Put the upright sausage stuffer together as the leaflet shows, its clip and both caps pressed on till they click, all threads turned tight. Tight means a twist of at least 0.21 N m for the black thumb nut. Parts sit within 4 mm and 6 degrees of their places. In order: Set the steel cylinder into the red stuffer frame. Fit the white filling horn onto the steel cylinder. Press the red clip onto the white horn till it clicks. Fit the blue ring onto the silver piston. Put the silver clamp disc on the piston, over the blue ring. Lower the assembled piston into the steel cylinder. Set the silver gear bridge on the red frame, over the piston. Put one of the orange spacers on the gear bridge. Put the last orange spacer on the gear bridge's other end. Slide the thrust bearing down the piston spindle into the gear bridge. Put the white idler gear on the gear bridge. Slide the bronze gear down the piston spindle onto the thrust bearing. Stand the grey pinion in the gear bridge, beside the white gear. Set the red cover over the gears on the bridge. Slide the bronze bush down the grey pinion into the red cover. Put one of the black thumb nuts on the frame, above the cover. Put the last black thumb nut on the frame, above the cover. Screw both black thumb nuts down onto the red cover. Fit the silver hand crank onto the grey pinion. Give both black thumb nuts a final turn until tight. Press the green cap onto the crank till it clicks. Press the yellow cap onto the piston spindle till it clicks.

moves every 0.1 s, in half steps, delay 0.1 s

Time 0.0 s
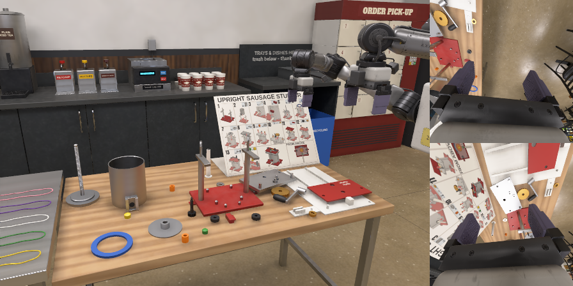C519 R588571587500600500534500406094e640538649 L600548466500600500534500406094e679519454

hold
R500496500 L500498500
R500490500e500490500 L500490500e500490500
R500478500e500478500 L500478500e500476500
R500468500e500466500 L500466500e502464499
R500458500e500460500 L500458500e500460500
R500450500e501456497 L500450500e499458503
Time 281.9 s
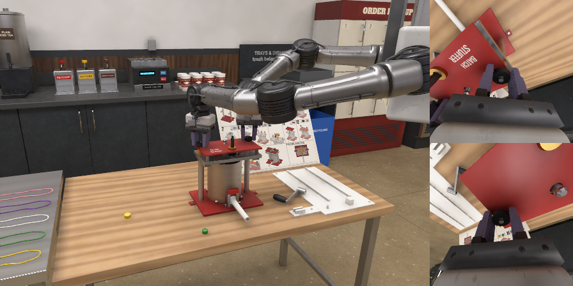C519 R532597546500600501400500500030e591521595 L487597530500600500410500543030e542544469

hold
hold
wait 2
L500500500500504500500
L500500500500512500500
L500500500500516500500
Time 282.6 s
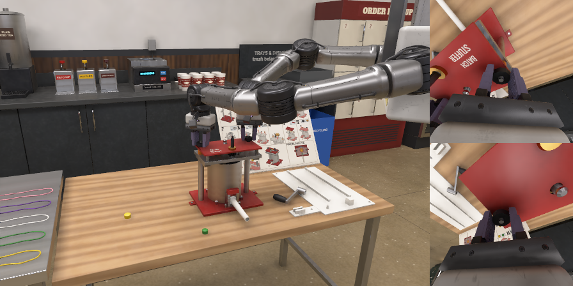C519 R532597546500600501400500500030e591521595 L487597530500600500408500540030e542545469

L500500500500516500500
hold
hold
hold
L500500500500510500500
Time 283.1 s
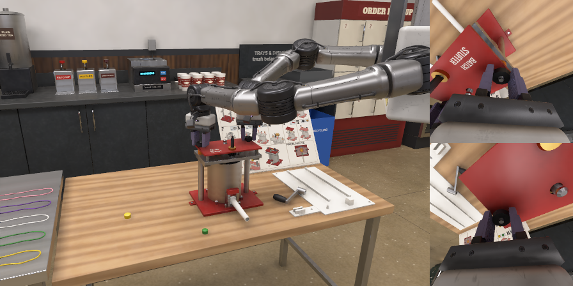C519 R532597546500600501400500500030e591521595 L487597530500600500411500546030e542544469

L500500500500518500500
L500500500500526500500
L500500500500530500500
L500500500500534500500
L500500500500534500500
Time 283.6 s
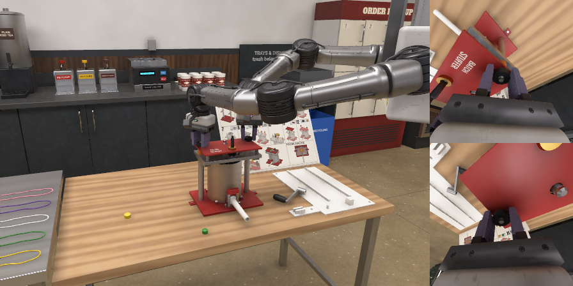C519 R532597546500600501400500500030e591521595 L487597530500600500418500558030e542544469

L500500500500528500500
L500500500500498500500
hold
hold
hold
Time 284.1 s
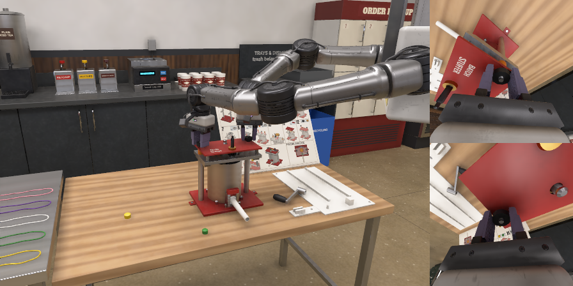C519 R532597546500600501400500500030e591521595 L487597530500600500426500567030e542544469

hold
L500500500500504500500
L500500500500510500500
L499500498500516500500
L500500500500518500500
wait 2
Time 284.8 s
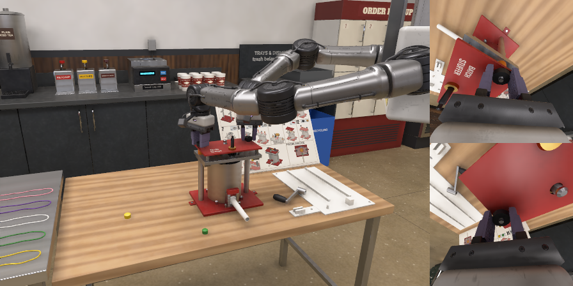C519 R532597546500600500400500500030e591521595 L487597530500600500429500570031e542544469

L502500499
hold
hold
R502500499500500500512 L502500499500506500511
hold
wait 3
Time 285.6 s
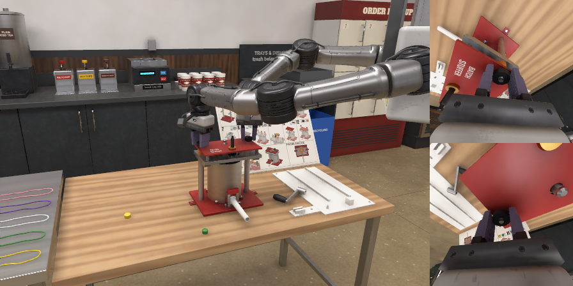C519 R532597546500600500400500500031e591521595 L487597530500600500430500572035e542545469

hold
R498500501
hold
hold
hold
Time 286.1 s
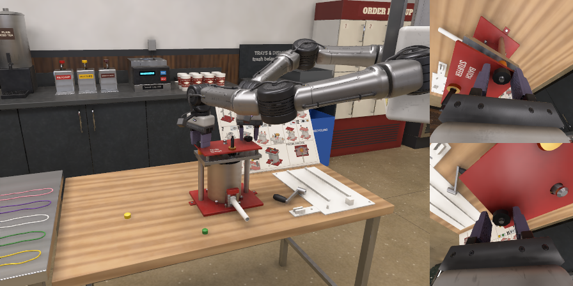C519 R532597546500600500400500500042e591521595 L487597529500600500432500573042e542544469

R500500500500500500460
R500500500500500500460
R500500500500500500460
hold
R500500500500500500461
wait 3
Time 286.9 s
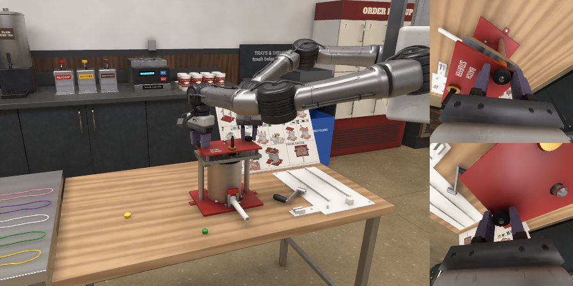C519 R532597546500600500400500500030e591521595 L487597529500600500432500573042e542544469

R500500500500504500500
R500500500500512500500
R500500500500520500500
R500500500500522500500
R500500500500522500500
R502500499500520500500
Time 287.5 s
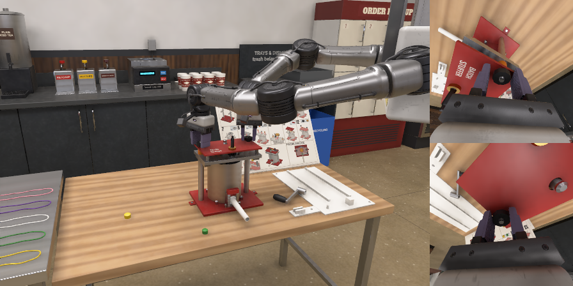C519 R532597546500600501401500513030e591521595 L487597529500600500432500573042e542544469

R502500499500516500500
hold
hold
hold
R500500500500504500512
hold
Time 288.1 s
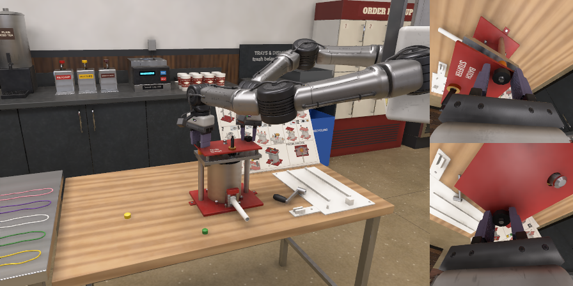C519 R532597546500600501402500518030e591521595 L487597529500600500432500573042e542544469

hold
hold
hold
hold
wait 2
R500494500 L500492500
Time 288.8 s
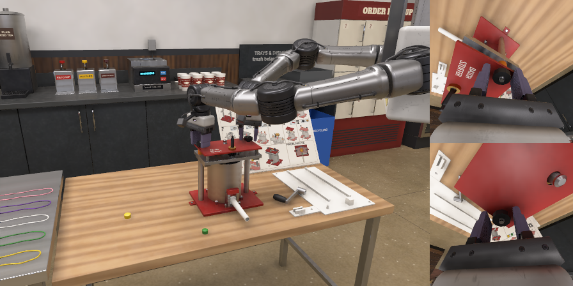C519 R532597546500600501402500519042e591521595 L487597529500600500432500573042e542544469

R502486499 L500484500
R499474498500498500500 L499472498500498500500
R499466498 L501466495
R499470498500498500500 L506470487
R500480500500498500500 L514478476500502500500
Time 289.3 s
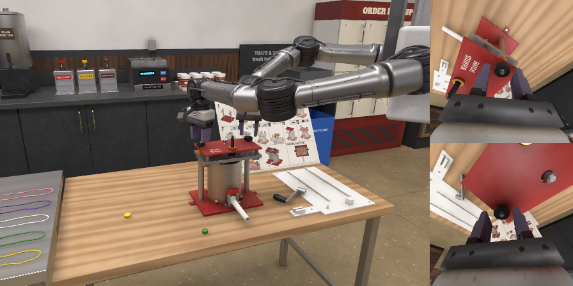C519 R532591546500600501402499518042e591517596 L488590528500600500431500572042e541542466

L519486466500504500500
L523490456500506500500
L531492442502508499500
L541490427502510499500e515492408
L551490414502512499500
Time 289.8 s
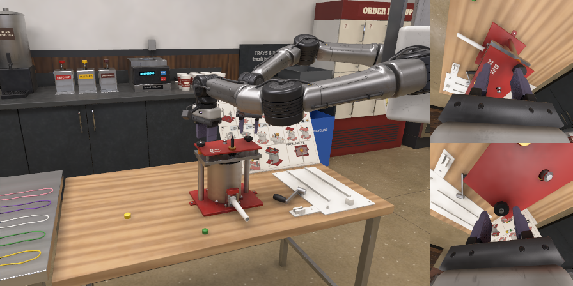C519 R532590546500600501402500518042e591517596 L494587517499600501435499576042e542541454

L564492411502516499500
R500498500 L583502423501522497500
L598514442501526497500
L608526462502530499500
L609534480502534499500
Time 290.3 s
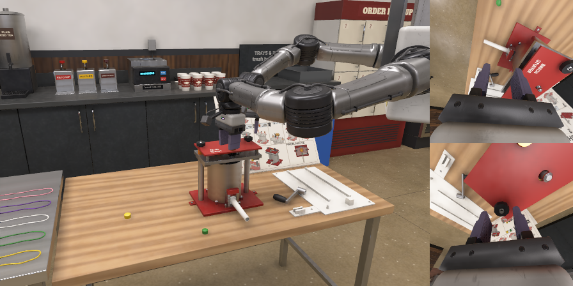C519 R532589546500600501402500518042e591517596 L514588498500600502450498586042e551540427

L608544502502538499500e522506466
L605552521503542501500e512516486
L603556532504544500500e505526504
L604560539504546500500
L601560541503546501500
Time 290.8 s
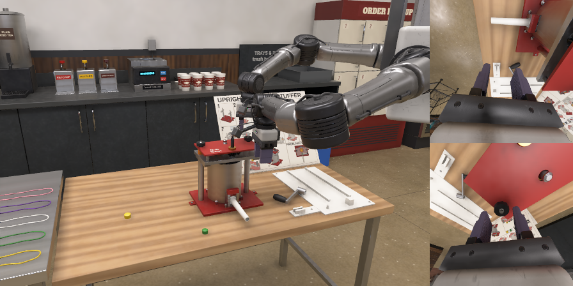C519 R532589546500600501402500518042e591517596 L542601501500600504484496599042e557544419

L598564540503548501500
L593568543504546500500
L588570543504544500500
L585568543504544502500
L581568543504544502500
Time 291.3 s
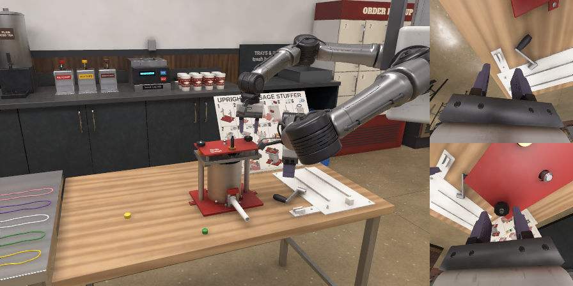C519 R532589546500600501402500518042e591517596 L567618513501600507526493596042e556556428

L578568542504542502500
L569568543504540502500
L535562544504534502500
L496556544504524502500
L453544542501512502500
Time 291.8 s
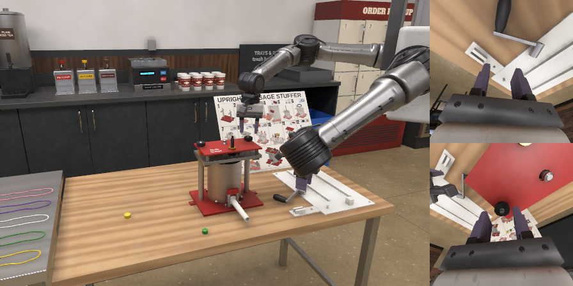C519 R532590546500600501402500518042e591517596 L582636524502600509557492581042e556570443

L427536538
L425528535
R500500500 L437522528
L456514519
L472508512
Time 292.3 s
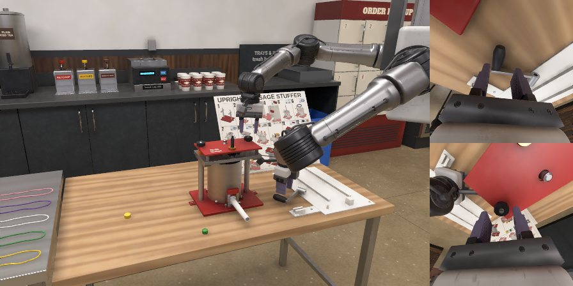C519 R532589546500600501402500518042e591517596 L565644533502600509560492580042e554571452

L487504505
L497502502
hold
hold
L502500496502500499490
L506500494
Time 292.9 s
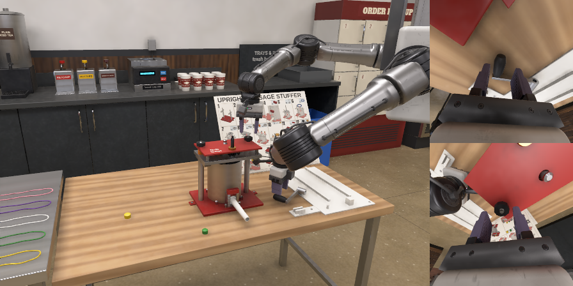C519 R532589546500600501402500518042e591517596 L563645534502600510560491579042e554571453

L505502492
L506502494
hold
hold
hold
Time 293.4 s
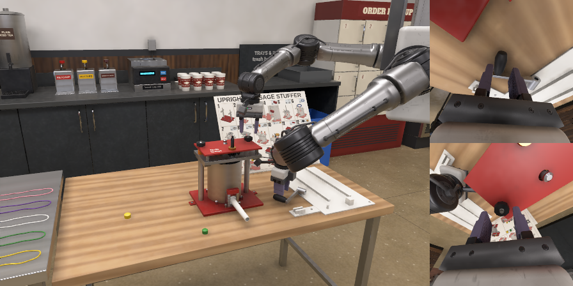C519 R532589546500600501402500518042e591517596 L564645533502599510560491579032e555571452

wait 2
L498506501
L498516501
L501528502
L502536503
L499534503
L498528501
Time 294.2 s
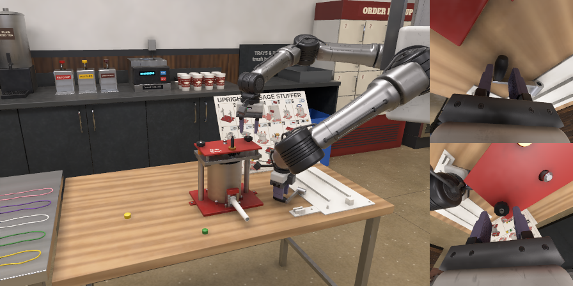C519 R532589546500600501402500518042e591517596 L564650533502599510560491579032e556574453

L498518501
L500510500
hold
L500502500
L500500500500500500480
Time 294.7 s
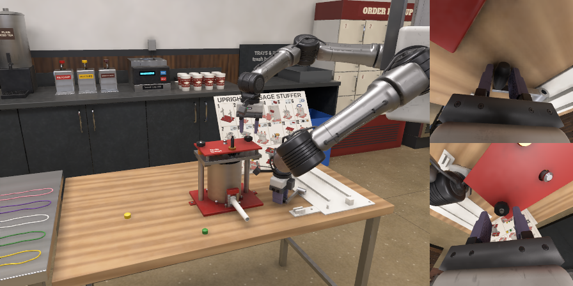C519 R532589546500600501402500518042e591517596 L564655533502599510560491579032e557576454

hold
hold
L500500500
hold
hold
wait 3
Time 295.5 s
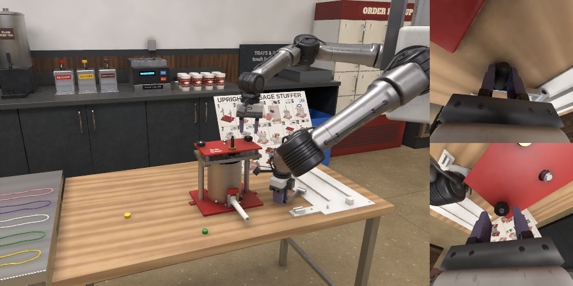C519 R532589546500600501402500518042e591517596 L564655533502599510560491579025e557576454

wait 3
R508490509e504484511 L500496500
R518480522e509472527 L500490500
R532460546e522454557 L501480502
R544446562e533444576 L501470502501502497500
R553434573 L506458503501504497500
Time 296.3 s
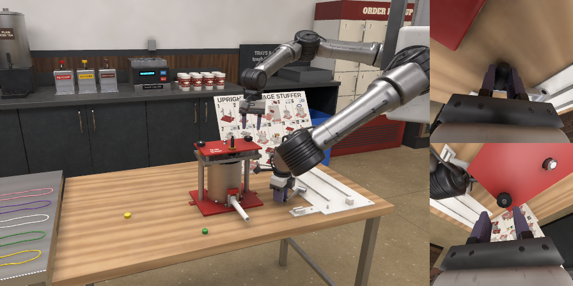C519 R536585550500600501402499518042e593511602 L564653533502599510560491579024e556575454

R556430576 L516450507499506498500
R557428578 L538442513498516501500
R557430578e562446577 L557434518500528500500
R556434576e565450571 L561418508500538500500
R551438570499500498500e564458565 L550402491499542498500
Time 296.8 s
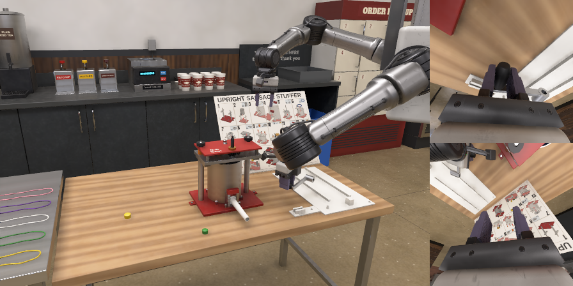C519 R552565572499600501402499518042e610494627 L573637536504599510572491569024e552569455

R539452554 L530388476497544499500
R525468534 L511384463497544499500
R511486514 L499384454499542498500
L492384451499540498500
R500500500 L490388452500538500500
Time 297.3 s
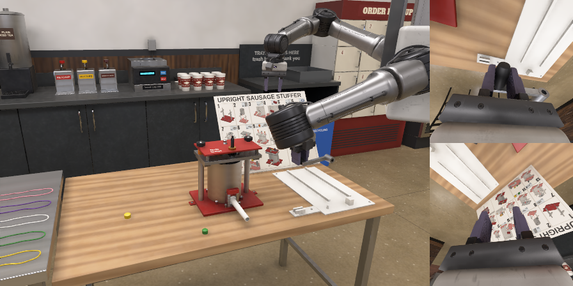C519 R559556582499600500402499518042e618489635 L579611529507600507591491540024e547554450

L491396457502534499500
L492420467501526497500
L495450480499518498500
L499476491
hold
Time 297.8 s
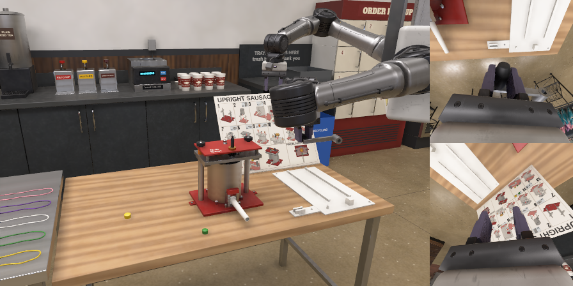C519 R559556582500600500402500518042e618489635 L577588520509599506599491514024e546539440

L500498500
hold
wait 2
L498500501 B502501497
B508507490
B515516478
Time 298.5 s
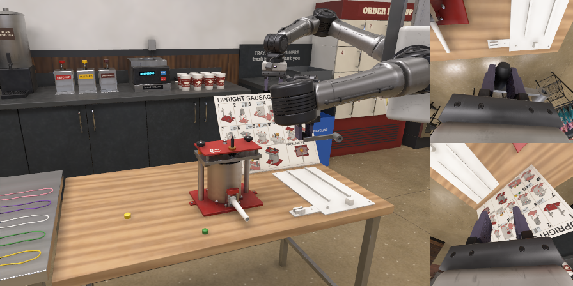C519 R559557583500600500402500518042e618489635 L577587520509599505599491513024e545538440

R496498500 B524525466
B531532456
B536540448
B538546441
R498500497 B539551437
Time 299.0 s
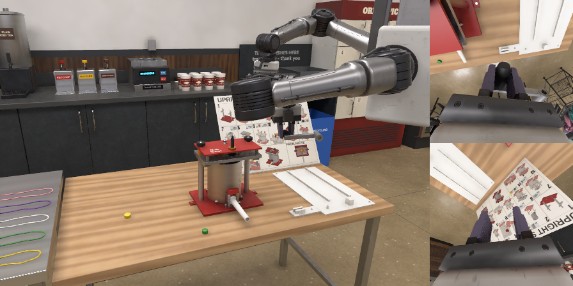C519 R551556590500600500405500530042e616489634 L560587525509599504600491500024e518538450

B538555435
B536557434
B532556437
B527553442
B521547449
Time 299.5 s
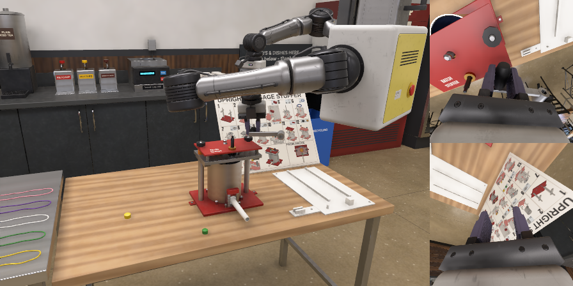C519 R539556599500600500414500552042e613489627 L532586534510599502597491477024e475538471

B515539457
L504500500 B510530467
B506520479
B503509491
hold
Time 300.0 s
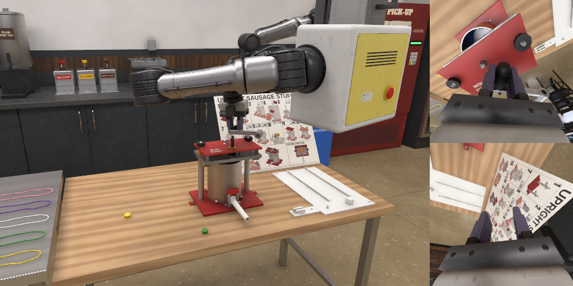C519 R534556602500600500423500564042e611489618 L518586538510599500592491463024e452538484

hold
hold
hold
hold
hold
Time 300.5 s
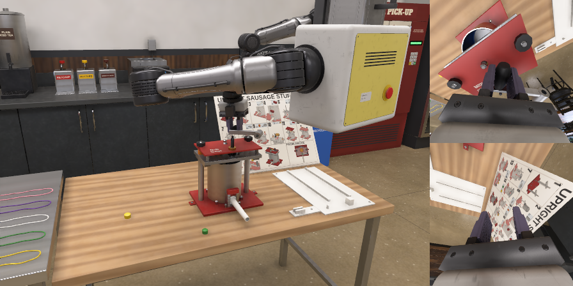C519 R534556602500600500423500564042e612489619 L519586538510599500592491463024e453538484

hold
R500490500 L501490497495492499500
R500480500 L502478492490482499500
R500476500 L505460485482464497500
R500478500 L506446478473448497500
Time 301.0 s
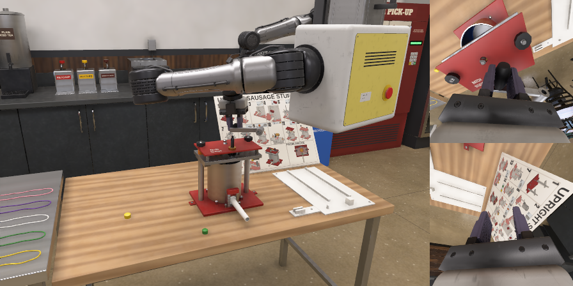C519 R534553602500600500423500564042e612488618 L519582536512599495596487477024e452536485

R500486500 L508438474467436499500
L510444473462432502500
L513458474461432504500
L514472473458432508500e502476515
L514480473458434511500e505478516
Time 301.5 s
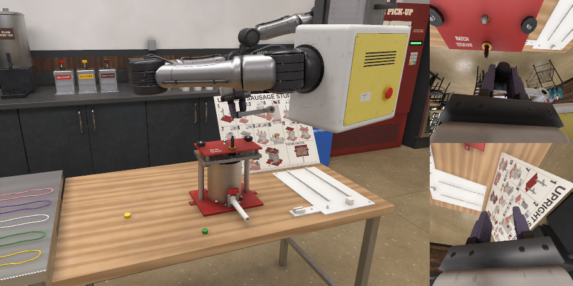C519 R534551602500600500423500564042e612487618 L522570530519595475594491534024e452530487

L514482473457436514500e503482512
L514482473456436519500e505482516
Re500506500 L515482475455438522500e504482514
L515480475454442525500
L515480475453444527500
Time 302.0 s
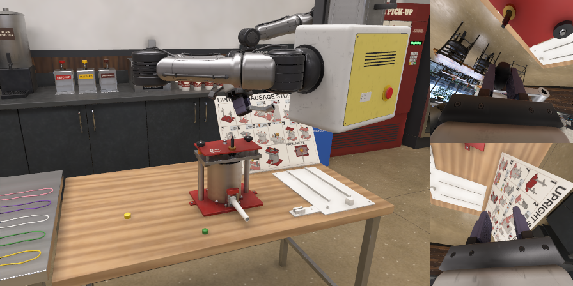C519 R534551602500600500423500564042e612487618 L526565523526584451558527577024e453525491

L514480473454446532500
L514480473453446535500
L515480475452450537500e503472512
L514482476451452538500e505472513
L514482476450456541500e506472515
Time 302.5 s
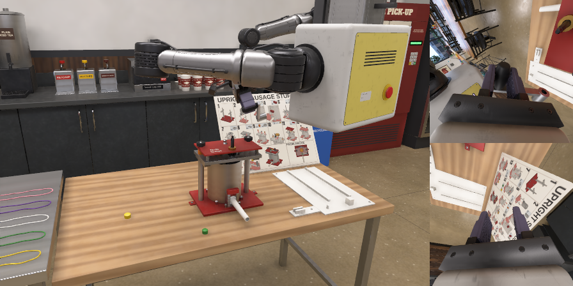C519 R534551602500600500423500564042e612487618 L530560516531567432505570571024e454520494

L515484475449458544500e506476515
L516488476449462547500e511476523
L516496476448466549500
L516502476449470551500
L516504476450472553500
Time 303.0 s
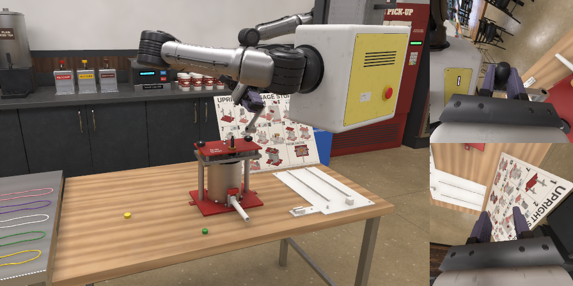C519 R534551602500600500423500564042e612488618 L534558510534545417452584526024e456513499

L515506482448474554500e519486535
L514506492448478554500e516506535
L507510517449484555500e517528541
L503514540451488554500e521532548
L499518561453490553500e527534554
